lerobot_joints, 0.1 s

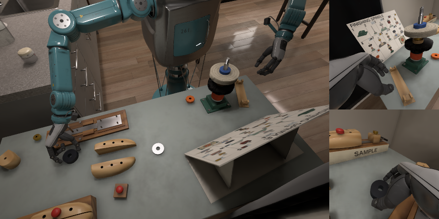R joints 46 94 -72 77 50 -20 109, 438 -727 23, 44 12 -89, 26 -97 0, 41, tips 15 9 124, 15 86 125, 6 43 74. L joints 100 66 -97 119 88 -38 35, 481 161 131, -20 -41 -89, -90 44 0, 33, tips 15 -23 124, 23 -71 125, 7 -71 125. Torso joints 210. Base. Camera 865 -467 661, -56 22 -80, 43 90 -5
{"right_j1.pos": 46.4, "right_j2.pos": 94.1, "right_j3.pos": -71.9, "right_j4.pos": 76.9, "right_j5.pos": 50.4, "right_j6.pos": -19.8, "right_j7.pos": 108.8, "right_grip.pos": 42, "right_thumb_x.pos": 15.1, "right_thumb_y.pos": 8.8, "right_thumb_z.pos": 124.2, "right_index_x.pos": 15.0, "right_index_y.pos": 85.6, "right_index_z.pos": 125.5, "right_middle_x.pos": 6.1, "right_middle_y.pos": 43.2, "right_middle_z.pos": 73.8, "left_j1.pos": 99.8, "left_j2.pos": 66.1, "left_j3.pos": -96.7, "left_j4.pos": 119.3, "left_j5.pos": 88.3, "left_j6.pos": -37.7, "left_j7.pos": 35.0, "left_grip.pos": 35, "left_thumb_x.pos": 15.0, "left_thumb_y.pos": -22.7, "left_thumb_z.pos": 124.1, "left_index_x.pos": 23.4, "left_index_y.pos": -70.9, "left_index_z.pos": 125.1, "left_middle_x.pos": 6.6, "left_middle_y.pos": -71.3, "left_middle_z.pos": 125.5, "t1.pos": 209.5, "forward.pos": 0.0, "left.pos": 0.0, "turn_left.pos": 0.0}

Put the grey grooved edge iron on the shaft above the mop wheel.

{"right_j1.pos": 46.2, "right_j2.pos": 92.8, "right_j3.pos": -72.2, "right_j4.pos": 75.7, "right_j5.pos": 48.7, "right_j6.pos": -19.5, "right_j7.pos": 110.3, "right_grip.pos": 35, "right_thumb_x.pos": 15.0, "right_thumb_y.pos": 13.2, "right_thumb_z.pos": 124.2, "right_index_x.pos": 15.0, "right_index_y.pos": 80.6, "right_index_z.pos": 125.5, "right_middle_x.pos": 6.1, "right_middle_y.pos": 43.5, "right_middle_z.pos": 73.5, "left_j1.pos": 99.7, "left_j2.pos": 66.1, "left_j3.pos": -96.8, "left_j4.pos": 119.3, "left_j5.pos": 88.4, "left_j6.pos": -37.7, "left_j7.pos": 34.9, "left_grip.pos": 35, "left_thumb_x.pos": 15.7, "left_thumb_y.pos": -23.5, "left_thumb_z.pos": 123.8, "left_index_x.pos": 23.4, "left_index_y.pos": -70.8, "left_index_z.pos": 125.1, "left_middle_x.pos": 6.5, "left_middle_y.pos": -72.0, "left_middle_z.pos": 125.2, "t1.pos": 209.6, "forward.pos": 0.0, "left.pos": 0.0, "turn_left.pos": 0.0}
